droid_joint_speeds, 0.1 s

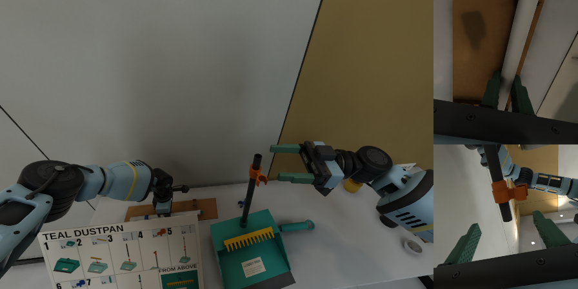R joints 40 56 -34 110 146 -52 -78, 404 -151 428, 4 100 1, -100 4 -1, 82. L joints 83 20 -125 61 -77 53 -44, 470 203 22, -15 -1 -99, -98 -11 15, 17. Torso joints 506. Base. Head 0 41. Camera 113 0 739, 75 0 -66, 0 -100 0

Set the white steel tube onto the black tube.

[-0.01, 0.00, 0.00, 0.01, 0.00, 0.00, 0.00, 0.26, 0.35, 0.21, -0.03, 0.53, -0.06, 0.11, 0.26, 1.00, 0.000, 0.000, 0.000, 0.00, 0.00, 0.00]
